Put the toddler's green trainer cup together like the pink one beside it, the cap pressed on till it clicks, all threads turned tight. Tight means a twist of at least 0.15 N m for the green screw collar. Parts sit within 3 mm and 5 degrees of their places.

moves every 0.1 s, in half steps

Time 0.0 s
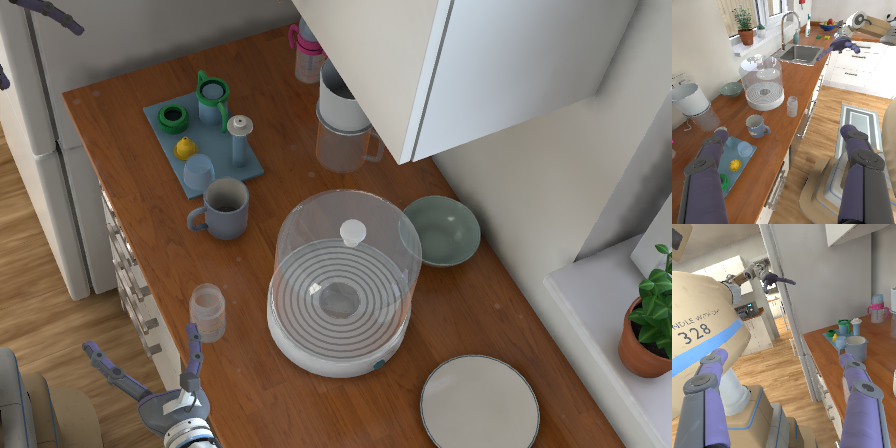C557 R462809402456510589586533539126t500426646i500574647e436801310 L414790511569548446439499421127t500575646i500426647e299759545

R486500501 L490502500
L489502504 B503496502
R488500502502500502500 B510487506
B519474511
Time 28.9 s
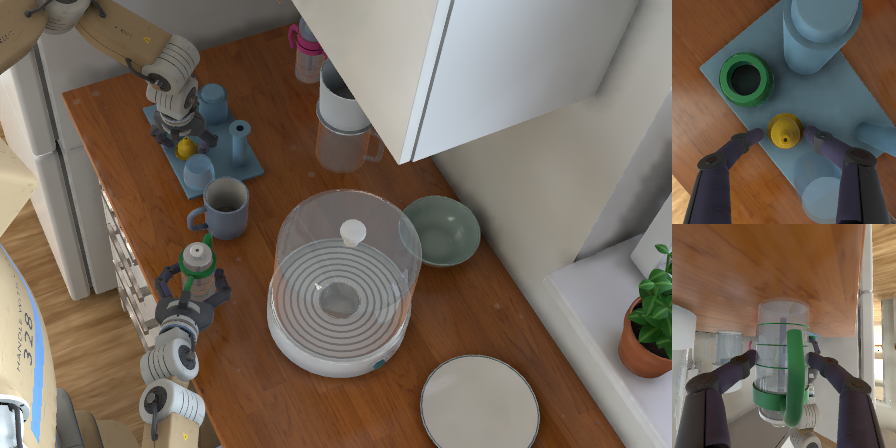C557 R474869464510538592401500511052t500463646i500532646e466837341 L463877538504597525599500485046t500531646i500469647e412778528

hold
hold
hold
L492500489t500489500i500512500
Lt500488500
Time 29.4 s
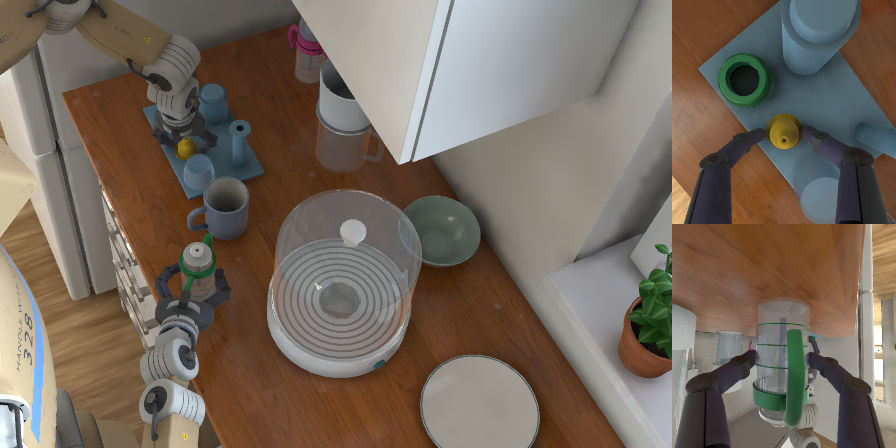C557 R474869464510538592401500511052t500463646i500532646e466837341 L464877538504597525599500485035t500525646i500474647e412778528

Lt500498500i500502500
Lt500497499i500507498
Lt500491497i500515495
L489496488t500485496i500521493
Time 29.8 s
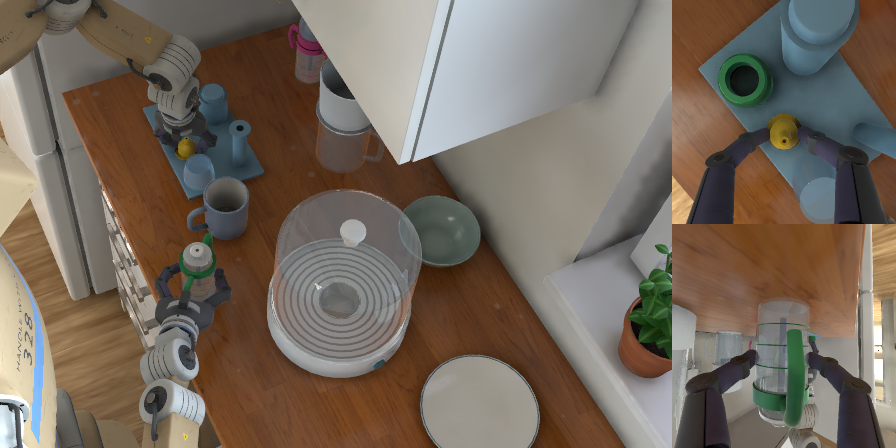C557 R474869464510538592401500511052t500463646i500532646e466837341 L464877538504597525599500485029t500523646i500478646e412778527

L489474488498506502500t500486495
L491448487498510502500
L490422482496518503500
L492404469497526505500
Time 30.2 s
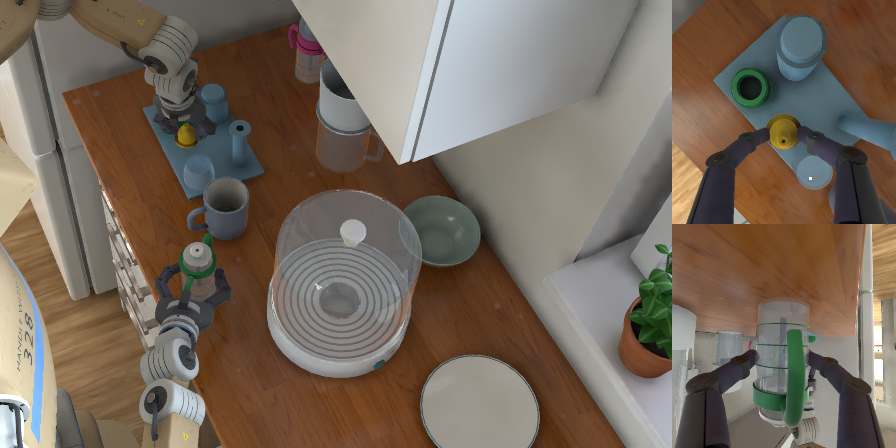C557 R474869464510538592401500511052t500463646i500532646e466837341 L464864538506597524597500477028t500522646i500478646e409772529

L493402455497532505500t500487496
L496406442497538505500
L498414429495542505500e530444465
L501422416495544505500e536444458
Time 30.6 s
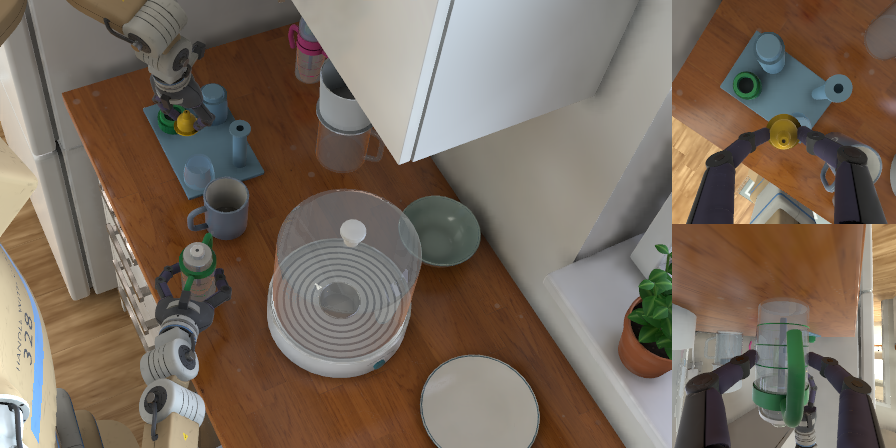C557 R474869464510538592401500511052t500463646i500532646e466837341 L466845528511597520589500454028t500522646i500478646e406759528

L502436402496546503500e542454455
L503450395498546502500e547460450
L507464392498546502500e551468449
L508476390498546500500e555480448
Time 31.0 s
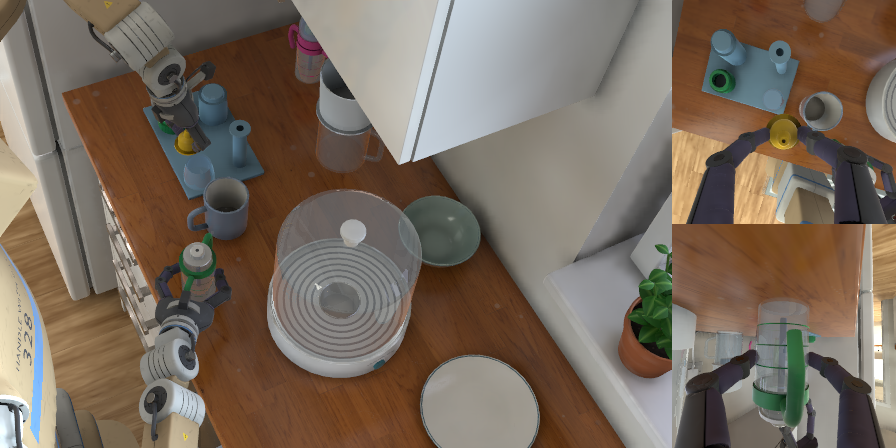C557 R474869464510538592401500511052t500463646i500532646e466837341 L468835511515598516572500431028t500522646i500478646e408748522

L509486384498546500500
L509494386500542498500
L509504386500540498500
L510512388500538498500
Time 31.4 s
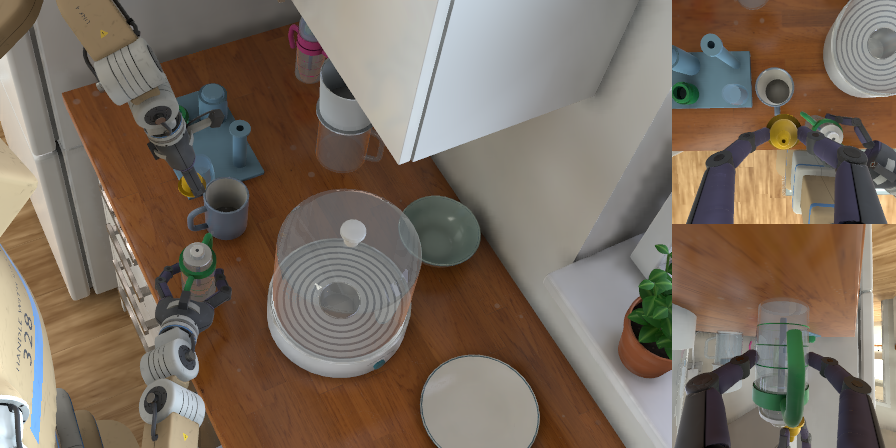C557 R474869464510538592401500511052t500463646i500532646e466837341 L471834488521597511547500412028t500522646i500478646e416744513

L507522394500532498500
L507528405502528498500
L504532422500520498500
L502534440500516498500
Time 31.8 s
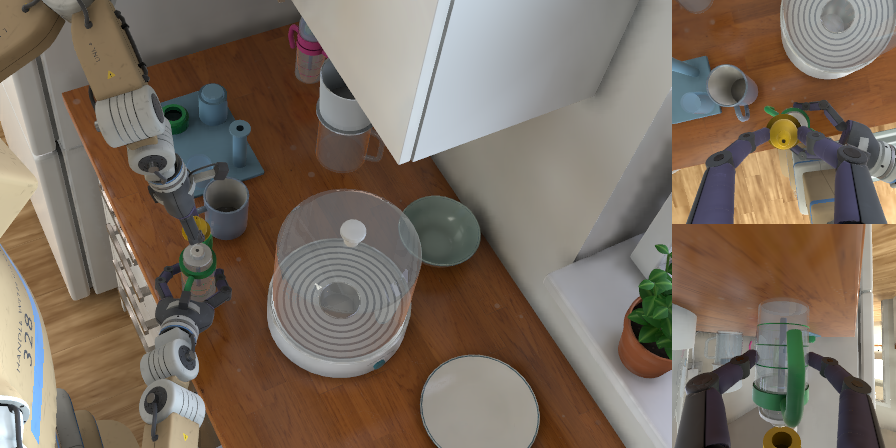C557 R474869464510538592401500511052t500463646i500532646e466837341 L474839468524597507527500404028t500522646i500478646e426746502

L497534466
L495528485500504498500
L493518493
hold
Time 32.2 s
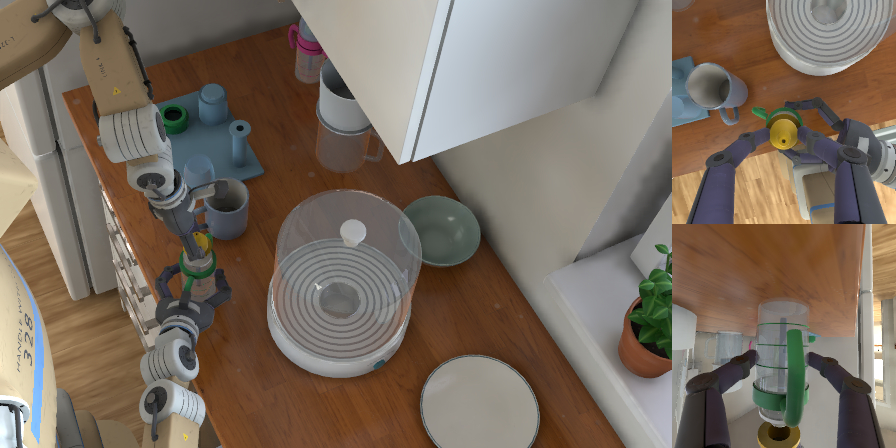C557 R474869464510538592401500511052t500463646i500532646e466837341 L474844465525597506524500403028t500522646i500478646e429750500

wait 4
L493500497
hold
hold
L493502495
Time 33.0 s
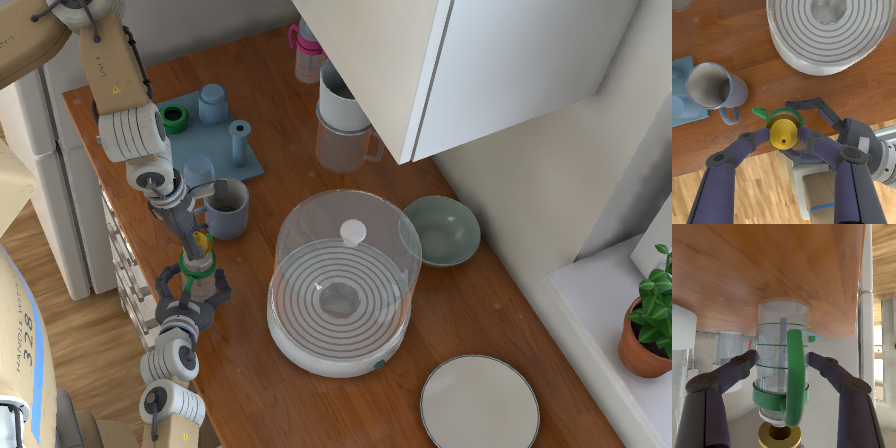C557 R474869464510538592401500511052t500463646i500532646e466837341 L474844465525597506524500403028t500522646i500478646e429750500

hold
hold
L495508495
L495514495
L495516495
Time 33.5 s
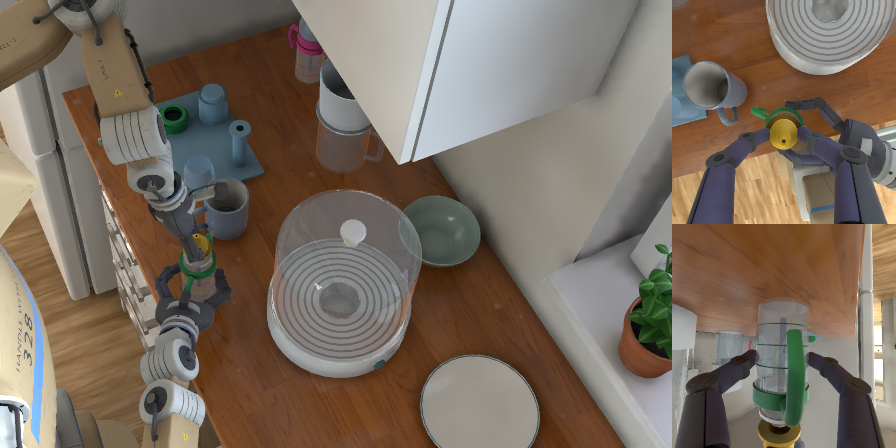C557 R474869464510538592401500511052t500463646i500532646e466837341 L474846465525597506524500403028t500522646i500478646e430751500

L493516495
L493518495
L493518495
L493516495
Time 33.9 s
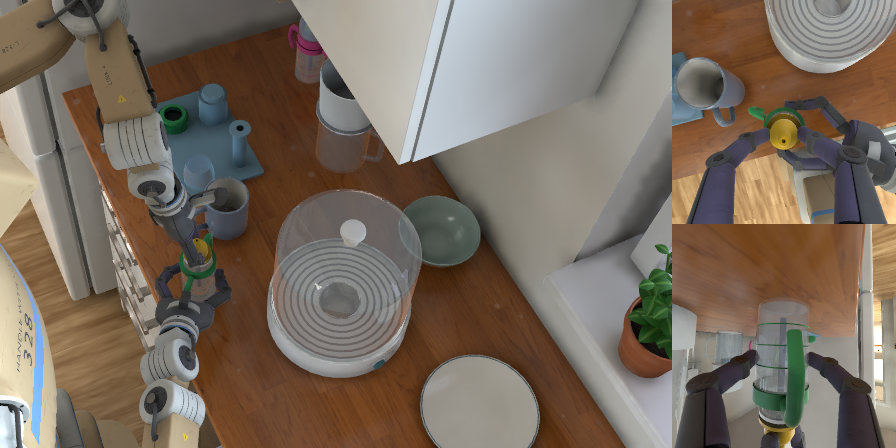C557 R474869464510538592401500511052t500463646i500532646e466837341 L474849465525597506524500403028t500522646i500478646e431753500

L493512495e509516494
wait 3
Lt500490497i500515496
L495500497t500497499i500505499
Lt500501500i500499500
